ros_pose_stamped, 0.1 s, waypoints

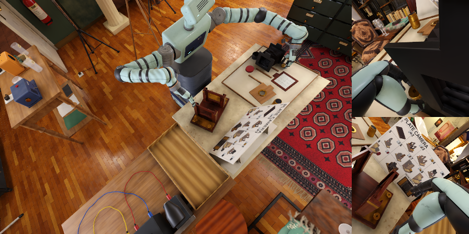R 458 -341 254, 0 0 -100, 99 17 0, 81, tips 13 -10 103, 18 89 104, 3 90 105. L 629 400 20, -18 -25 -95, -81 58 1, 20, tips 12 -17 104, 12 -61 105, 5 -36 62. Base. Camera 867 -563 1037, -43 12 -89, 63 75 -20
right_pose: {position: {x: 0.4582, y: -0.3408, z: 0.2544}, orientation: {x: 0.643, y: 0.766, z: 0.000, w: 0.001}}
right_gripper: {position: 0.0806}
right_thumb: {thumb_x: 0.0126, thumb_y: -0.0103, thumb_z: 0.1033}
right_index: {index_x: 0.0178, index_y: 0.0890, index_z: 0.1043}
right_middle: {middle_x: 0.0034, middle_y: 0.0896, middle_z: 0.1053}
left_pose: {position: {x: 0.6287, y: 0.3999, z: 0.0203}, orientation: {x: 0.451, y: -0.879, z: 0.068, w: 0.140}}
left_gripper: {position: 0.0195}
left_thumb: {thumb_x: 0.0125, thumb_y: -0.0168, thumb_z: 0.1043}
left_index: {index_x: 0.0124, index_y: -0.0614, index_z: 0.1052}
left_middle: {middle_x: 0.0052, middle_y: -0.0364, middle_z: 0.0625}
base: {forward: 0.0000, left: 0.0000, turn_left: 0.000}

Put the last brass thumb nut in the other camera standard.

right_pose: {position: {x: 0.4574, y: -0.3416, z: 0.2535}, orientation: {x: 0.644, y: 0.765, z: -0.001, w: 0.000}}
left_pose: {position: {x: 0.6282, y: 0.4000, z: 0.0204}, orientation: {x: 0.451, y: -0.879, z: 0.069, w: 0.140}}
left_gripper: {position: 0.0123}
left_thumb: {thumb_x: 0.0128, thumb_y: -0.0224, thumb_z: 0.1048}
left_index: {index_x: 0.0124, index_y: -0.0570, index_z: 0.1053}
left_middle: {middle_x: 0.0052, middle_y: -0.0368, middle_z: 0.0628}
base: {forward: 0.0002, left: 0.0009, turn_left: 0.000}
